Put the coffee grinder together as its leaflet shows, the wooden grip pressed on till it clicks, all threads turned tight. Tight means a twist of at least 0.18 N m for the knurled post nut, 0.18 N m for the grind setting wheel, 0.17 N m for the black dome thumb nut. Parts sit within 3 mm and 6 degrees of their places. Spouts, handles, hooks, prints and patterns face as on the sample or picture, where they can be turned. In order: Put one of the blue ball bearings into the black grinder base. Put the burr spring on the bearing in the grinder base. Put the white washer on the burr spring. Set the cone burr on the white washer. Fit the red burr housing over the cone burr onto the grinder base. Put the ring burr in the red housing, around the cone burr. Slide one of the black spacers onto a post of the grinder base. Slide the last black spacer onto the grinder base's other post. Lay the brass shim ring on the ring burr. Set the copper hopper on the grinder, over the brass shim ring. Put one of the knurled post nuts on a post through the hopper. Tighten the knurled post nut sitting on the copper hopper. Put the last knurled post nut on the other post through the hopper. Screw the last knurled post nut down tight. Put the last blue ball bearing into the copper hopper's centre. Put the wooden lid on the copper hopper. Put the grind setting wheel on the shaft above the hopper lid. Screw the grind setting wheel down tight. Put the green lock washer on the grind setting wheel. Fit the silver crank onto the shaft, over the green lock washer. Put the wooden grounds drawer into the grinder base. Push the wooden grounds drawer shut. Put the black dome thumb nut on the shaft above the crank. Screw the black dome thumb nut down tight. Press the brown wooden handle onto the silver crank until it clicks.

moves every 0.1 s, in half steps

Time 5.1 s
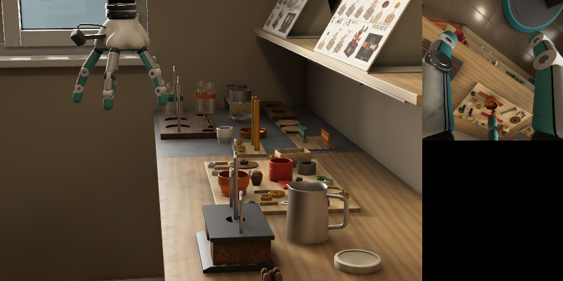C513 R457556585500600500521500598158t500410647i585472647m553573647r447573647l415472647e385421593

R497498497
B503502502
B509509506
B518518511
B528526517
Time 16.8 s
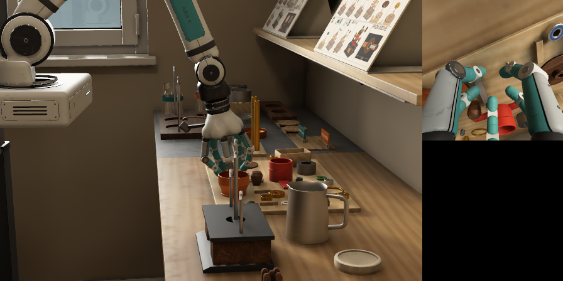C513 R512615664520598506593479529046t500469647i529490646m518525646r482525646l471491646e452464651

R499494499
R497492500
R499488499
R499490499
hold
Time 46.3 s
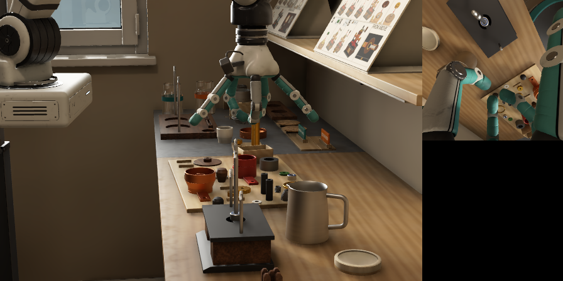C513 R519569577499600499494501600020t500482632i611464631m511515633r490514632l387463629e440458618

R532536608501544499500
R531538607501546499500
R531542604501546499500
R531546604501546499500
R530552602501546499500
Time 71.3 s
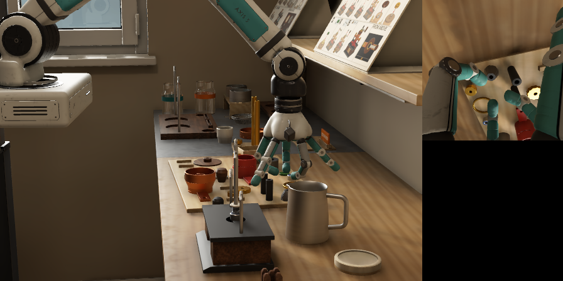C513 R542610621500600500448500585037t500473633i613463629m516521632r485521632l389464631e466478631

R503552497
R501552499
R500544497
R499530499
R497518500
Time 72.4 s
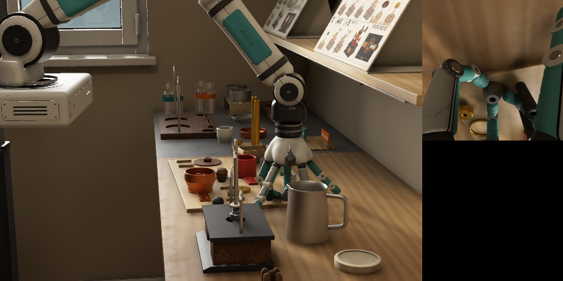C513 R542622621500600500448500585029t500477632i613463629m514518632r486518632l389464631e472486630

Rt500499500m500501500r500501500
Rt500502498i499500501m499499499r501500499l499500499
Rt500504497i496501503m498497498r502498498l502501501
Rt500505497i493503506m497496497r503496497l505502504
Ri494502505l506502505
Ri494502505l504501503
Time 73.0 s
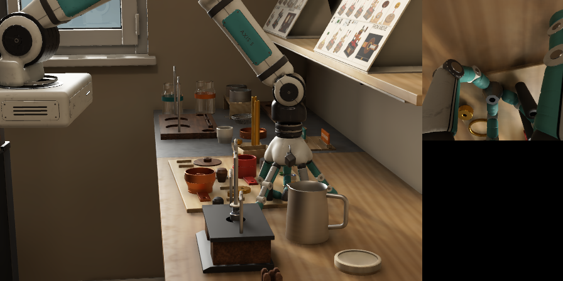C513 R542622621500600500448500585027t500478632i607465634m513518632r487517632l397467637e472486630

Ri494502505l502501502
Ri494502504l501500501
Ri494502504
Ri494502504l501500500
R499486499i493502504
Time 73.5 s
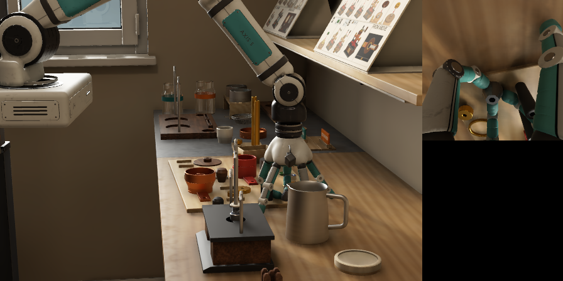C513 R542622621500600500448500585027t500478632i598468640m513517632r487517632l401468640e472486630

R499468499
R497446497i495502502
R493428493i496502502
R486416475500504500500
R479410452500510500500i497501501
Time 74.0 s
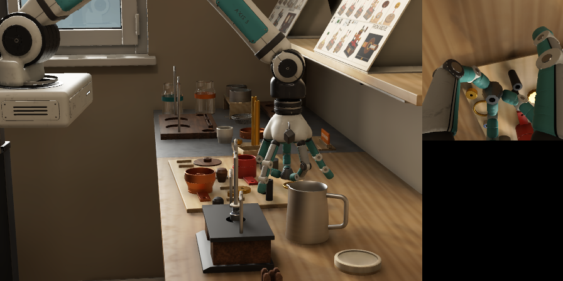C513 R541607618501600500449501586027t500478632i591471644m513517632r487517632l405469643e465476630

R471412432501518501500
R465416419501522501500
R458424411500524500500
R457430407499526501500
R456436403499528501500
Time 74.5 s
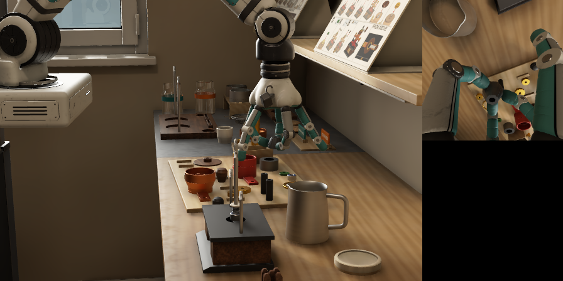C513 R531585596501600500468500595027t500478632i589472645m513517632r487517632l405469643e451464622

R456440400500528500500
R452446398500528500500
R453450397499526501500
R453454397499524501500
R453462400500522500500
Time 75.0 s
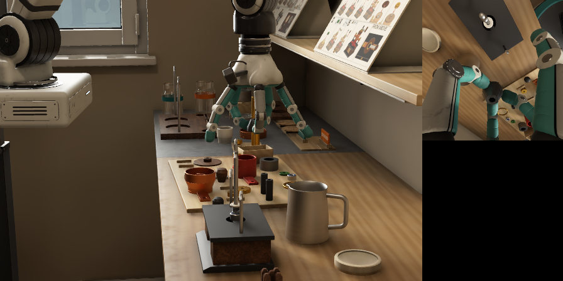C513 R519571568500600500493500600027t500478632i589472645m513517632r487517632l405469643e441460614

R458472408500518500500
R463482423499512501500
R473496443499508501500
R482508465
R490510482
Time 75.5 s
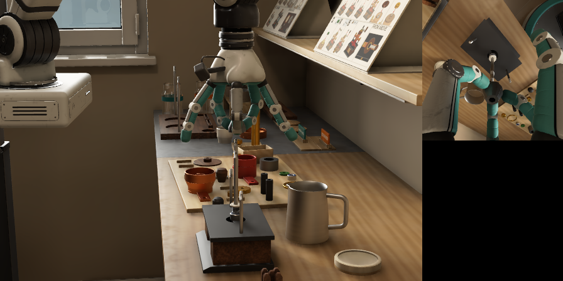C513 R510568549500600500504500600027t500478632i589472645m513517632r487517632l405469643e438461607

hold
hold
hold
R499498501
hold
R498498504
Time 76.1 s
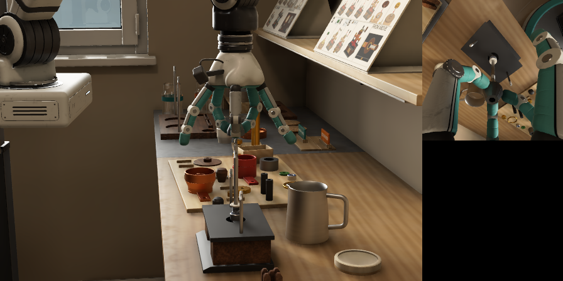C513 R510569548500600500504500600027t500478632i589472645m513517632r487517632l405469643e439462606

R498498504
hold
hold
R497514500
R497530500
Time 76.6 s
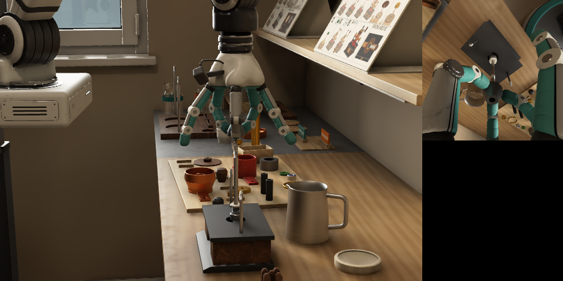C513 R510570549500600499504501600027t500478632i589472645m513517632r487517632l405469643e439462606

R496542501
R499548501
R499552501
R499552501
R497548500
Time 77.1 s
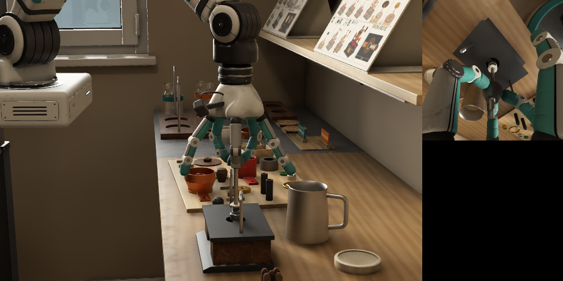C513 R510584549500600500504500600027t500478632i589472645m513517632r487517632l405469643e443466603

R496544501
R497532503
R499520501
hold
R497500500
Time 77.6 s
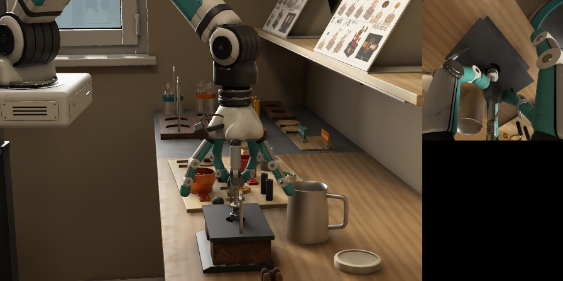C513 R510592549500600500504500600027t500478632i589472645m513517632r487517632l405469643e446469601

hold
hold
R499496501t500502499m499498499r501498499l498499499
R499494501t500501500m500499500r500499500l499500500
Rt500499500m500501500r500501500
R499492501m500501500r500501500
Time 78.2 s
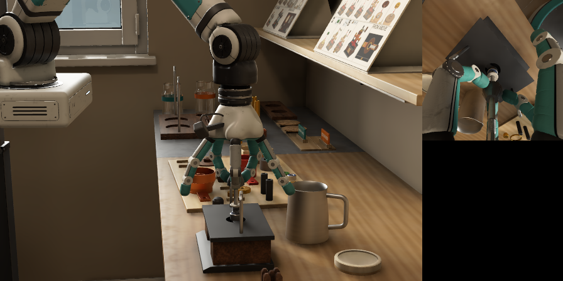C513 R510592549500600500504500600030t500477632i589472645m513518632r486518632l406469644e445469601

R499478501t500499499m501501499r499501499
R497460500t500498500i504498498m502502500r499502500l496498497
R497442500t500497500i514495492r498502500l493498496
R497432503t500497501i514495492m501502501r499502501l490497493
R499438501i516495490l486496489
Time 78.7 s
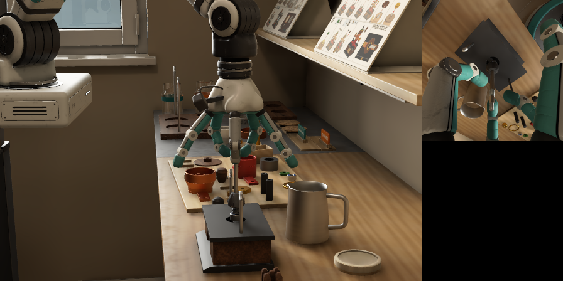C513 R510578549500600499504501600035t500474632i601467638m515520632r485520632l399467639e442465604

R499454501i512496491
R499474501i508497493l492497493
Rr499501500l494498495
Ri504499496
Ri504499496
R497496500
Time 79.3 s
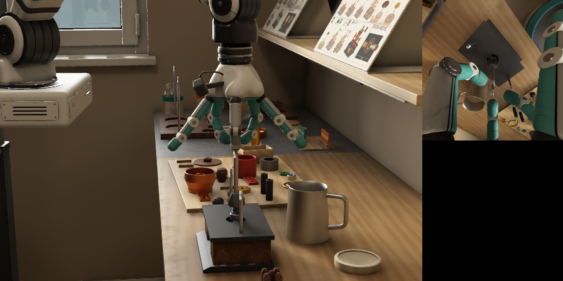C513 R510574549500600500504500600036t500473633i609465633m515521632r484521633l387463629e440463605

R497488500
R499472501e499480501
R499458501e500464500
R499454501e501458499
R499464501e503462497
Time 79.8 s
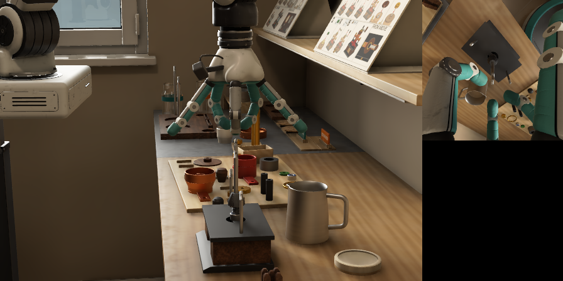C513 R510566549500600500504500600037t500473633i608465633m515521632r484522633l387463629e439456606

R499478501e503474497
hold
hold
hold
hold
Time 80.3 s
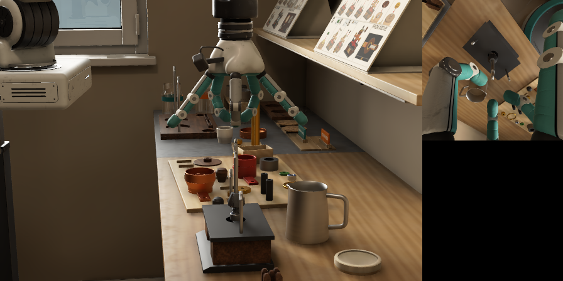C513 R510563549500600500504500600037t500473633i608465633m515521632r484522633l387463629e440453606

hold
Rt500498502i503499497m502503502r499502502l501500501
Rt500484511i497501503m510514511r491513511l508502506
Rt500465516i487504509m523532517r477531517l517505513
Rt500450511i480506511m532543511r468543511l523507514
Rt500458503i482506510m527537502r473537502l519507511
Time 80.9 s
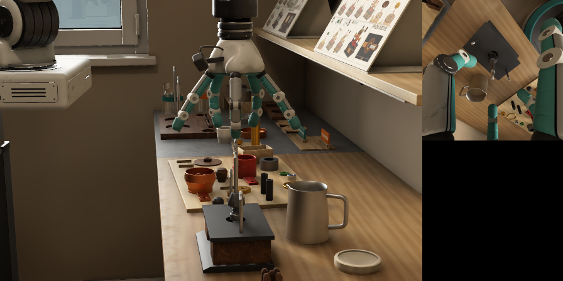C513 R510563549500600500504500600109t500438649i596468642m537551650r463551650l403468641e440453606

Rt500472498m516522497l512504506
hold
Rr498503499
Rt500499499i499500500
R498496507t500504500i496501500m498498500r502498500l504501500
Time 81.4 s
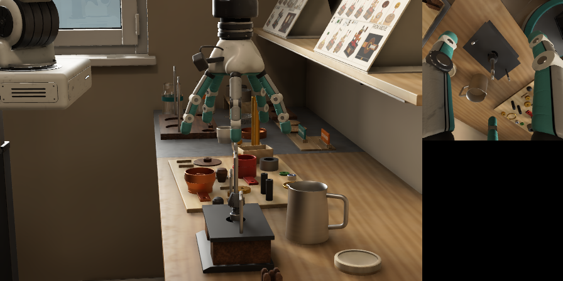C513 R510563549500600500504500600158t500410647i586472647m553572647r447572647l414472647e440453606

R499494520t500508500i493502500m496495500r504494500l507502500
R499492535500498500500t500510500i491503500m494492500r506492500l509503500
R502494547500496500500t500509499i491503499m494492499r506492499l509503499
R503494557500494500500t500508499i491503499m494492499r506492499l510503499
R503498567500492500500t500506500i491503500m494492500r506492500l510503500
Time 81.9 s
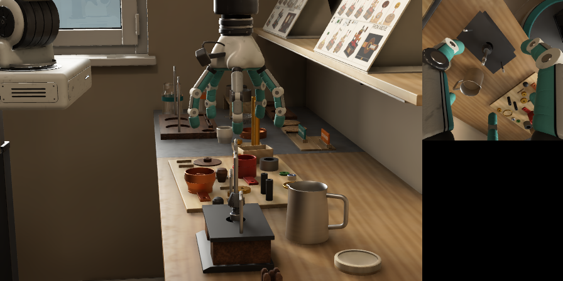C513 R511562559500600499501501600135t500424647i572476647m544561647r456561647l428476646e438450611

R503500575500488500500t500506500i490503500m494492500r506492500l510503500
R504502582501486499500t500506500i490504500m494491500r506491500l510504500
R505504587503486500500t500507500i489504500m494491500r507491500l510504500
R506508588501484501500t500507500i489504500m493491500r507491500l511504500
R507510585500482500500t500508500i489503500m493491500r507491500l511503500
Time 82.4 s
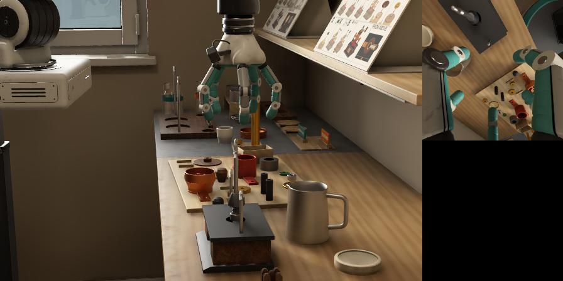C513 R513564581500600500488500599107t500434647i556482647m535548647r465548647l443482646e437446620

R505512587501482499500t500508500i489503500m493491500r507491500l511503500
R504512585501482499500t500509500i489503500m493491500r507491500l511503500
R504512585500480500500t500509500i489504500m493490500r507491500l511504500
R505514584501480501500t500509500i495502500m497496500r503496500l505502500
R505516584503480500500t500510500i495502500m497496500r503496500l505502500
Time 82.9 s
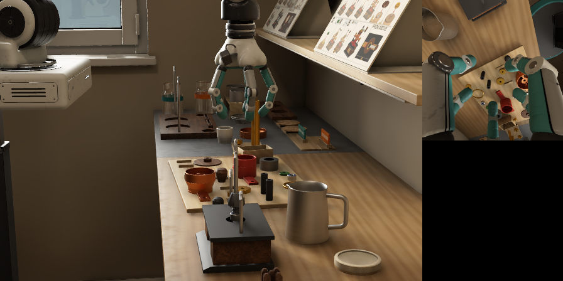C513 R515568605500600499470500595076t500448647i541486647m525535647r475535647l459486647e437444628

R505518584501480499500t500510500m498497500r502497500
R505516584501480499500t500501499i496501499m498497499r502497499
R505518584500480500500t500504499i491503498m495492498r505492498l509503498
R507520583500482500500t500503500i499500500m500499500r500499500l501500500
R505522581503482500500r499501501
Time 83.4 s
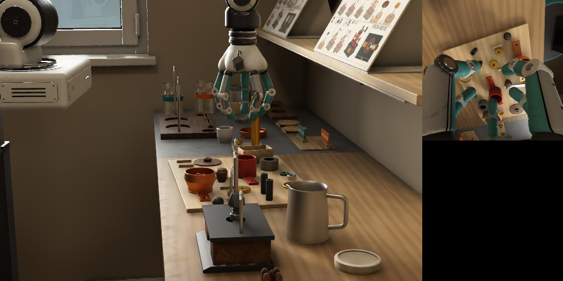C513 R517573629500600499453501588061t500457646i534489646m522529646r479529646l465489646e440445636

R504524582503482500500t500500501i502500500m501501500r499501500l499500500
R505524581501482499500t500502500i502500500m501502500r499502500l498500500
R504526580501482499500
R504530577500484500500
R506532575500486500500
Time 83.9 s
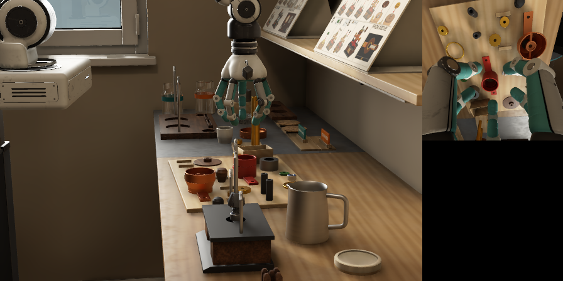C513 R519581651500600500438500579064t500460646i538488646m523532646r477532646l462488646e445448645

R505532568503488500500
R503530557503490500500
R500528545501494499500
R501526537501496499500
R501524528501496499500
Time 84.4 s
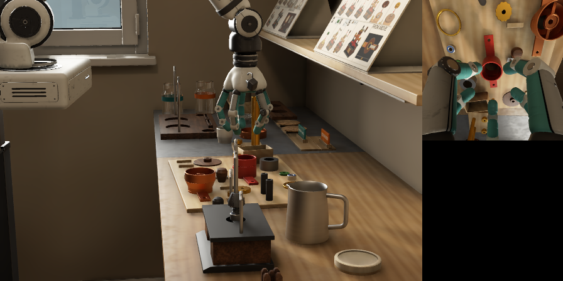C513 R521590667499600500432500573064t500460646i538488646m524532646r477532646l462488646e452454652

R500520521
R498514513500498500500
R498504504
hold
hold
hold
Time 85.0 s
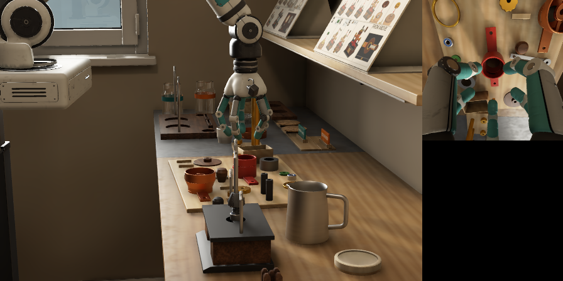C513 R521593671500600500431500572064t500460646i538488646m524532646r477532646l462488646e454456654

hold
R499498496
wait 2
R497498497
hold
R497500497
R497510497
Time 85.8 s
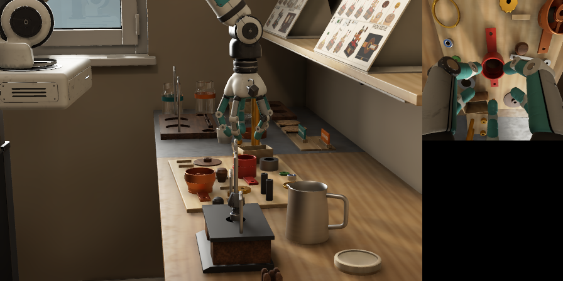C513 R521594670500600500431500572064t500460646i538488646m524532646r477532646l462488646e454456654

R497524497
R497540497
R497550497501498499500
R497550497
R497542497
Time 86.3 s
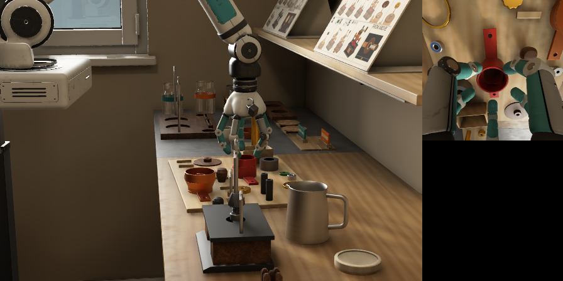C513 R521606670500600501430499572064t500460646i538488646m524532646r477532646l462488646e460461655

R499530499
R499518499
R496508498
hold
hold
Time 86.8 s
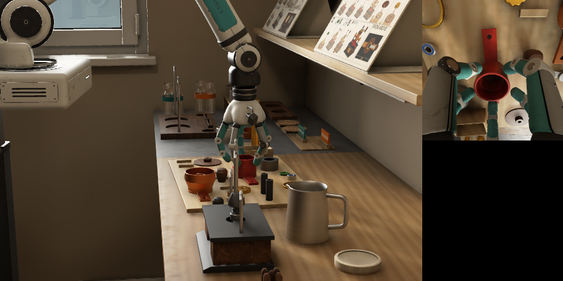C513 R521610670500600501430500572064t500460646i538488646m524533646r477532646l462488646e462464656

Rt500501500i499500500m500500501r500499500l501500500
Rt500505500i496501500m498497500r502496500l504501500
Rt500508500i493502500m495494500r504494500l507502500
Rt500505500i496501500m497496500r502497500
R499498499t500498500i496501500m497496500r501500500
R499498499t500503499i496501499m498497499r503497499l504501499
Rt500509497i489503496m494491496r507490496l510503496
Rt500514495i483505493m490485493r511485493l517505493
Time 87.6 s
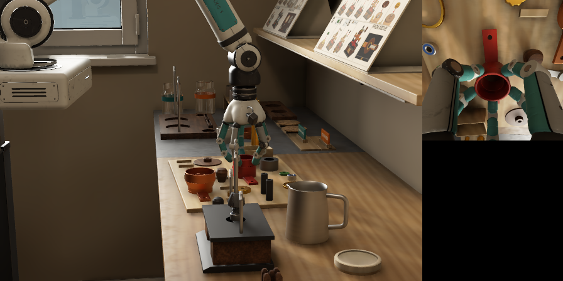C513 R521610670500600501430500572054t500465647i533489646m521528647r480528646l467489646e462464656

Rt500514494i482506492m489485492r511485492l518506492
Rt500513495r510485493
Rl517505493
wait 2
R497478494
R496456487
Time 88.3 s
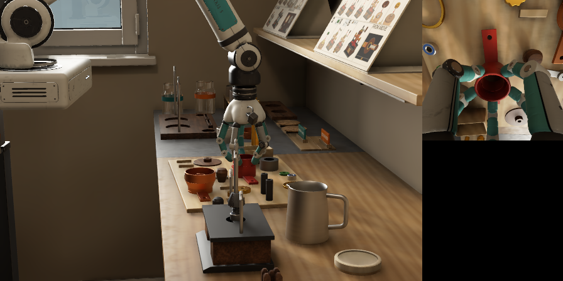C513 R521608670500600501430500572052t500466646i532490646m520528646r480528646l467490646e461463655

R496436466
R495420443500502500500
R492414419
R491418403500502500500
R490424396500504500500
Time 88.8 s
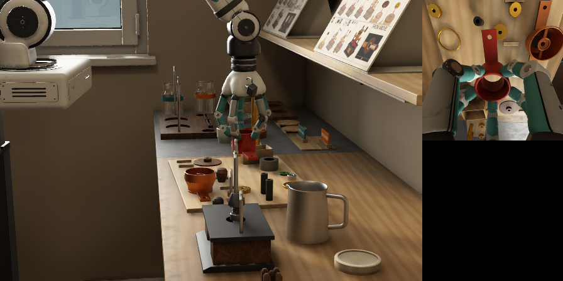C513 R519588653500600501431500572052t500466646i532490646m520528646r480528646l467490646e449451645

R489428392
R489434389499504501500
R489440386499504501500
R491444385500504500500
R491446382500504500500
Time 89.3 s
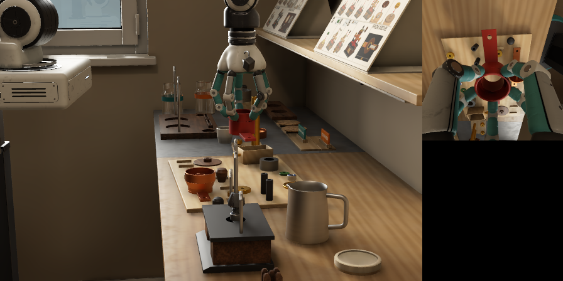C513 R516571622500600502434499575052t500466646i532490646m520528646r480528646l467490646e438444634

R490448380497504500500
R487452380497504500500
R488456379500504500500
R490458378500504500500i483506493m489486493r511486493
R490462378499504501500
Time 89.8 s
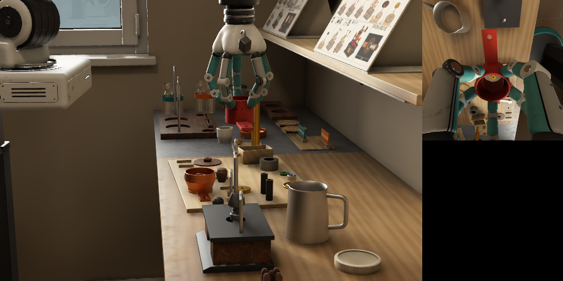C513 R514558589501600502437499578052t500466646i532490646m520528646r480528646l468490646e433443624

R487468377499504501500
R487474377
R488482382499504499500
R490492399
R492502419
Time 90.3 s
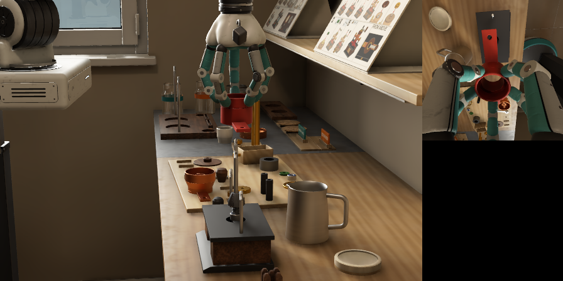C513 R511553556501600502439499580052t500466646i532490646m520528646r480528646l468490646e436448611

R494512446
R496518471499500501500
R496510490
hold
R497496503
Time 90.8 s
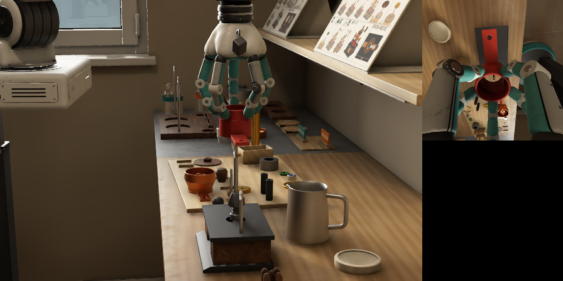C513 R510556548500600501439499580052t500466646i532490646m520528646r480528646l468490646e438451606

hold
hold
hold
R498498504
hold
R498496504
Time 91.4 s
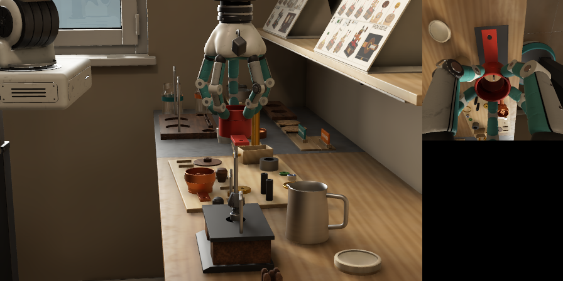C513 R510556549500600501439499580052t500466646i532490646m520528646r480528646l468490646e438451607

hold
hold
hold
R499510501500502500500
R500522500499504499500
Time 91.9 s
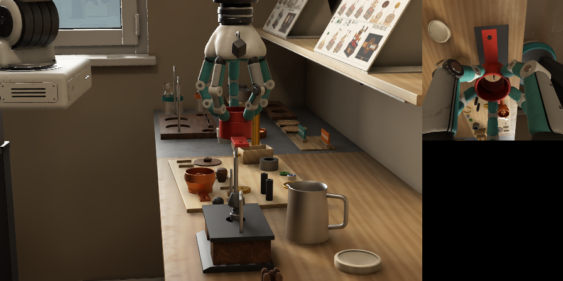C513 R510558549500600501440499580052t500466646i532490646m520528646r480528646l468490646e438452607

R500528500
R497528500
R496528501
R497528503
R499526501
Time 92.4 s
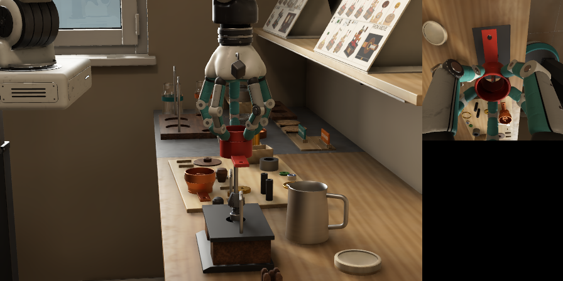C513 R510566549501600501441500581052t500466646i532490646m520528646r480528646l468490646e440454605

R499526501
R497528500
R497528500
R497526503
R497526503
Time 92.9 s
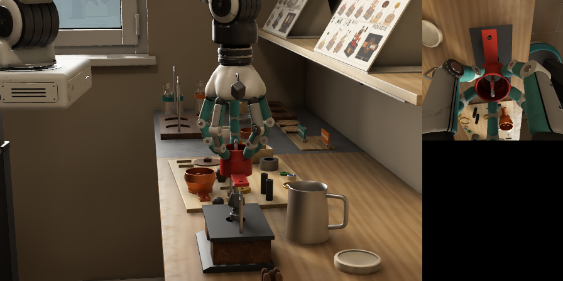C513 R510575549501600501441500581052t500466646i532490646m520528646r480528646l468490646e443457603

R499526501
R499528501
R499524501
R497518503
R496508501
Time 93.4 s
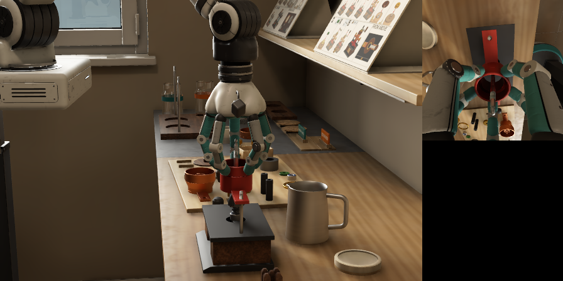C513 R510582549501600501441500581052t500466646i532490646m520527646r480528645l468489646e445460601

R496502501
Rt500514495i483507493m489487494l516506494
R499498501
R499498501
R499508501
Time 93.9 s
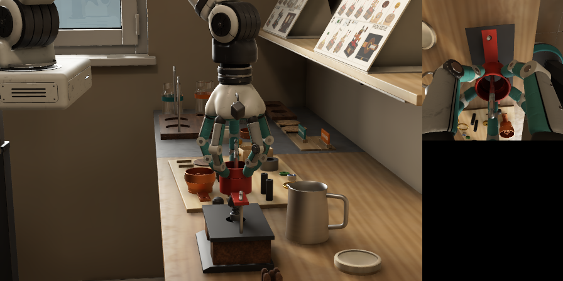C513 R510583549501600501441500581052t500467646i532490646m520528646r480528646l468490646e446460601

R499522501
R499532501
R499534501
R499528501
R499518501
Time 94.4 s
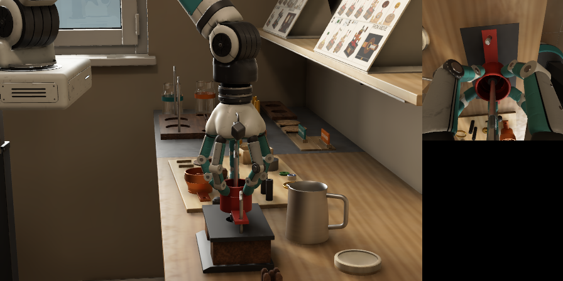C513 R510591549501600501441500581052t500467646i532490646m520528646r480528646l467490646e448464598

hold
hold
R497496500
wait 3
Rt500507498i491503497m494493497r506492497l508503497
R499494501t500499500i499500500m500499500r500499500l501500500
Ri501500500m500501500r500501500l499500500
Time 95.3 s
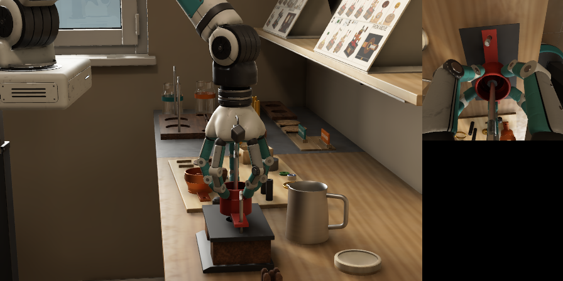C513 R510592549501600501441500581054t500466647i533490646m521529647r480529646l467490646e449464598

R499490501
R497476503t500500499m500501500r500500499
R497460503t500498500i501499500m501501500r499501500l499499500
R499436501t500495500i504498500m503503500r497503500l496498500
R499416501t500500501i500499501m500499500r500499501l500499501
